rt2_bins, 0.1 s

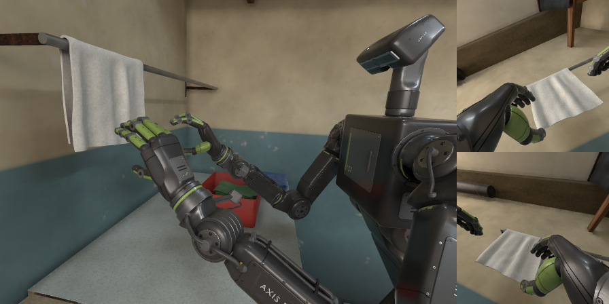R 597 28 395, 89 45 -1, 0 2 100, 60, tips 15 9 124, 21 84 125, 4 84 125, -13 85 122, -28 87 109. L 609 219 395, 92 -40 0, -1 0 -100, 60, tips 15 -9 124, 21 -84 125, 4 -84 125, -13 -85 122, -27 -87 109. Base. Camera 398 624 487, 9 -97 -21, -99 -10 4

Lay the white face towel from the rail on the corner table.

0 133 128 128 130 120 122 96 128 128 128 128 128 128 128 128 128 128 128 128 128 128 128 133 129 129 126 120 130 95 128 128 128 128 128 128 128 128 128 128 128 128 128 128 128 128 128 128
